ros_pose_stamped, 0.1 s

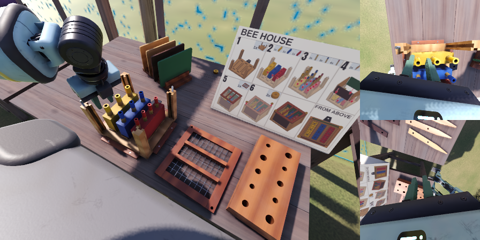R 440 -365 302, 0 0 -100, -86 -51 0, 14. L 381 407 138, 8 29 -95, 97 -25 0, 29. Base. Head 29 52. Camera 188 36 484, 55 30 -78, 48 -88 0
right_pose: {position: {x: 0.4399, y: -0.3654, z: 0.3018}, orientation: {x: 0.868, y: -0.497, z: -0.001, w: 0.000}}
right_gripper: {position: 0.0143}
left_pose: {position: {x: 0.3815, y: 0.4075, z: 0.1376}, orientation: {x: -0.781, y: -0.605, z: -0.121, w: 0.092}}
left_gripper: {position: 0.0289}
base: {forward: 0.0000, left: 0.0000, turn_left: 0.000}
head: {pan: 0.500, tilt: 0.899}

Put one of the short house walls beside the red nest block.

right_pose: {position: {x: 0.4401, y: -0.3656, z: 0.3016}, orientation: {x: 0.868, y: -0.497, z: -0.002, w: 0.000}}
left_pose: {position: {x: 0.3984, y: 0.4041, z: 0.1726}, orientation: {x: -0.769, y: -0.621, z: -0.119, w: 0.092}}
base: {forward: 0.0001, left: 0.0000, turn_left: 0.000}
